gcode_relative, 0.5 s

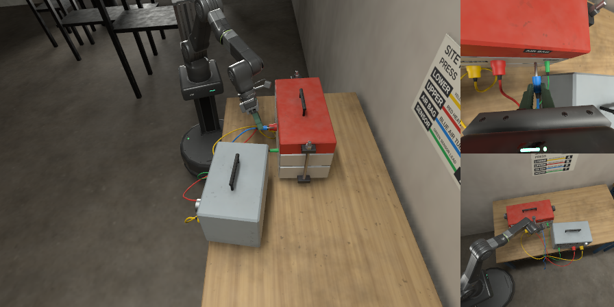R 799 195 1048, 47 22 -86, 88 -23 42, 15. Base. Camera 1609 -8 1800, -68 5 -73, 19 98 -10

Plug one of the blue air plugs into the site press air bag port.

G91 G1 X0.9 Y11.3 Z0.1 A0.0 B0.0 C0.0 S0.0
